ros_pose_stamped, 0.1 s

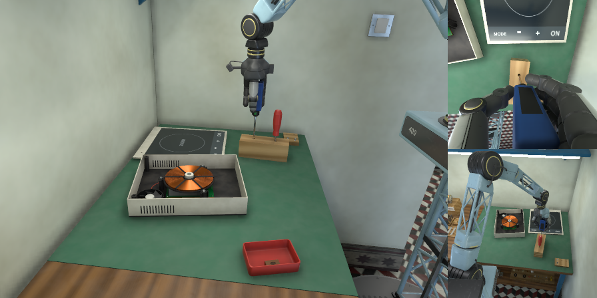R 585 -389 212, -4 -9 -99, -11 -99 10, 36, tips 0 -27 175, 30 14 173, 0 32 178, -30 31 178. Base. Camera 685 741 557, 0 -90 -43, -100 -2 4
pose: {position: {x: 0.5855, y: -0.3890, z: 0.2124}, orientation: {x: 0.997, y: -0.057, z: -0.018, w: 0.048}}
gripper: {position: 0.0357}
thumb: {thumb_x: 0.0000, thumb_y: -0.0265, thumb_z: 0.1749}
index: {index_x: 0.0303, index_y: 0.0137, index_z: 0.1735}
middle: {middle_x: 0.0000, middle_y: 0.0325, middle_z: 0.1784}
ring: {ring_x: -0.0303, ring_y: 0.0309, ring_z: 0.1784}
base: {forward: 0.0000, left: 0.0000, turn_left: 0.000}

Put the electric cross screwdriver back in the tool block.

pose: {position: {x: 0.5842, y: -0.3892, z: 0.2042}, orientation: {x: 0.997, y: -0.057, z: -0.018, w: 0.049}}
gripper: {position: 0.0206}
thumb: {thumb_x: 0.0000, thumb_y: -0.0001, thumb_z: 0.1639}
index: {index_x: 0.0303, index_y: 0.0126, index_z: 0.1733}
middle: {middle_x: 0.0000, middle_y: 0.0128, middle_z: 0.1731}
ring: {ring_x: -0.0303, ring_y: 0.0122, ring_z: 0.1731}
base: {forward: 0.0001, left: 0.0000, turn_left: 0.000}
